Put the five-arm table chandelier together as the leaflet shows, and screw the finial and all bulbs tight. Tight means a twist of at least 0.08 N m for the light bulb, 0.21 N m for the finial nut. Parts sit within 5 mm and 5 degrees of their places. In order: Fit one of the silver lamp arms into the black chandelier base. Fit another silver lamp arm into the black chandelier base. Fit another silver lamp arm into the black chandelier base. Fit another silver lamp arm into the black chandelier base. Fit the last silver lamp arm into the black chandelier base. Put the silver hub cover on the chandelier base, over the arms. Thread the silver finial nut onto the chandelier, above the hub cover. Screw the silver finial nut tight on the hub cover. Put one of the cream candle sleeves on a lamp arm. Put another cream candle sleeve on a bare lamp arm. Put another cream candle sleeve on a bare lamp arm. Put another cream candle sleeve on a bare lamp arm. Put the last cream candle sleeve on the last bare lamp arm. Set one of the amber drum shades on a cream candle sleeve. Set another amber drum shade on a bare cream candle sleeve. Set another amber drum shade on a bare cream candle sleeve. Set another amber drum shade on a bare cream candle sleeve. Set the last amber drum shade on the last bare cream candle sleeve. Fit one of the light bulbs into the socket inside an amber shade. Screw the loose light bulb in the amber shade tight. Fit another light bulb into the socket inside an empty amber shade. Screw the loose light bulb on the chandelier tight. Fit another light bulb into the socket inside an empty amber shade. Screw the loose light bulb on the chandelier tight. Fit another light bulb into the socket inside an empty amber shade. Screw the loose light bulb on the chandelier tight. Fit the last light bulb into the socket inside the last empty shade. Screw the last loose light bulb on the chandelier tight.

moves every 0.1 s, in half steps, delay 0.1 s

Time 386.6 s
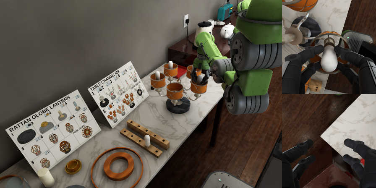C537 R649648565500600499400500492060t519462647i518538647m482538646r482462647e641608492 L571668502500600506587503451018t518517647i518483647m482482646r482518646e572607420

L502498496500410500500
L503498497499392498500
L502498499497390497500
L502498499500390497500
L502498499500390497500
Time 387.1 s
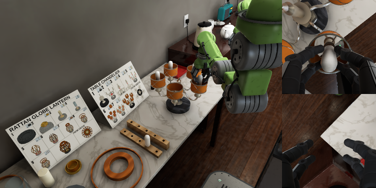C537 R649648565500600499400500492060t519462647i518538647m482538646r482462647e641608492 L571668502497600504598502522018t518517647i518483647m482482646r482518646e573610422

L500500497499390496500
L499498498502390496500
L499500496502390496500
L499500496503390497500
L500498497502390499500
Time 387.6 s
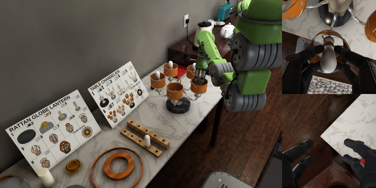C537 R649648565500600499400500492060t519462647i518538647m482538646r482462647e641608492 L571668502498600501532499595018t518517647i518483647m482482646r482518646e573614424

L503498497502392499500
L500498497502390499500
L500500497503390497500
L500498497504390499500
L500498497502390499500
